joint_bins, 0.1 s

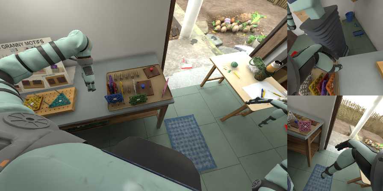R joints 19 22 32 108 110 -138 42, 421 -338 175, -15 40 -91, 94 34 0, 81, tips 13 -10 103, 18 89 104, 3 90 105. L joints 30 80 -30 104 156 -134 -36, 310 406 176, -18 34 -92, 56 81 19, 17, tips 13 -24 104, 17 -55 105, 3 -54 105. Torso joints 283. Base. Head 20 54. Camera 103 25 617, 48 20 -85, 34 -94 -3

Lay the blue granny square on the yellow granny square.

128 128 128 128 128 128 128 255 128 128 128 128 128 128 128 128 128 135 118 123 128 128 129 117 55 128 128 128 128 128 128 128 128 128 128 128 128 128 128 128
